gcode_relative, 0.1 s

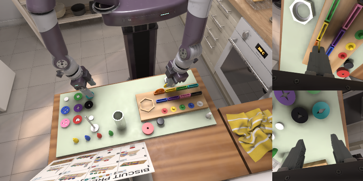R 352 -342 108, 7 24 -97, -98 18 -2, 58. L 414 32 121, -7 -22 -97, 98 17 -11, 2. Base. Camera 824 -169 776, -53 5 -85, 19 98 -6

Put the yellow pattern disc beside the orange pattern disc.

T1 G91 G1 X-8.5 Y-26.7 Z-7.7 A-3.3 B1.1 C0.7 S58.2
T2 G91 G1 X-1.4 Y4.1 Z-5.8 A0.7 B-1.2 C-2.1 S0.0
